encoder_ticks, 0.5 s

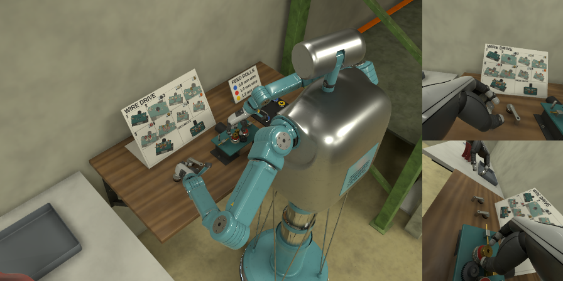R joints 55 24 -85 101 39 -53 27, 399 18 119, 0 -2 -100, 57 82 -1, 17, tips 14 25 124, 15 69 125, 7 45 69. L joints -40 59 7 119 58 -13 52, 350 315 157, 26 -70 -67, -94 -35 0, 22, tips 15 -29 125, 24 -66 126, 6 -65 126. Torso joints 468. Base. Camera -483 970 1461, 50 -46 -73, -67 -74 0
2679,2322,1081,3198,2496,1444,2351,17,14,25,124,15,69,125,7,45,69,1595,2720,2128,3397,2709,1897,2637,22,15,-29,125,24,-66,126,6,-65,126,468,0,0,2048

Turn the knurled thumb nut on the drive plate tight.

2790,2253,1032,2944,3141,1445,1422,17,15,25,124,15,69,125,6,44,74,1596,2721,2127,3396,2710,1897,2637,22,15,-29,124,24,-66,126,6,-65,126,468,0,0,2048
